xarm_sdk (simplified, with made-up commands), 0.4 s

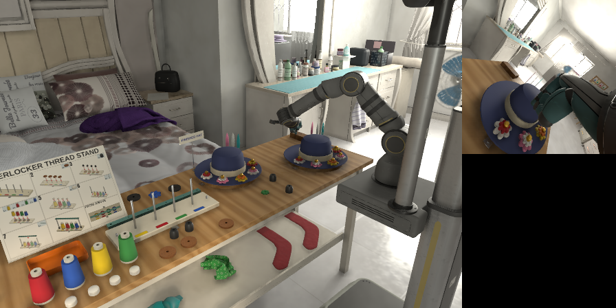R 562 -18 197, 18 -34 -92, 23 -90 37, 0, tips 18 37 67, 14 40 105, 5 37 62. Base. Camera -484 1195 784, 72 -56 -40, -62 -78 -2
arm.set_servo_cartesian([562.1, -17.7, 196.8, 157.9, -5.1, 16.1])
arm.set_gripper_position(0)
arm.move_thumb(17.9, 37.0, 67.4)
arm.move_index(14.4, 40.0, 104.5)
arm.move_middle(5.2, 37.0, 62.1)
base.move(0.0, 0.0, 0.0)

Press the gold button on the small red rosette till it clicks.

arm.set_servo_cartesian([561.7, -13.8, 202.1, 157.9, -5.0, 16.0])
arm.move_thumb(17.8, 37.8, 68.0)
arm.move_index(14.1, 40.5, 105.1)
arm.move_middle(5.2, 37.0, 62.0)
